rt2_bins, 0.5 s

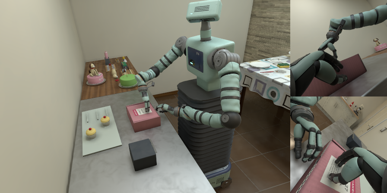R 448 32 84, 1 0 -100, 17 99 0, 30, tips 13 18 104, 18 60 105, 3 61 106. L 364 29 46, 50 -67 -55, -66 13 -74, 18, tips 13 -24 105, 18 -55 105, 3 -54 105. Base. Camera 698 1015 713, -21 -86 -47, -95 28 -9

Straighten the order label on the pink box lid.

0 116 127 127 128 128 128 159 128 128 128 128 128 128 129 127 127 128 128 128 128 128 128 198 128 128 128 128 128 128 128 128 128 128 128 128
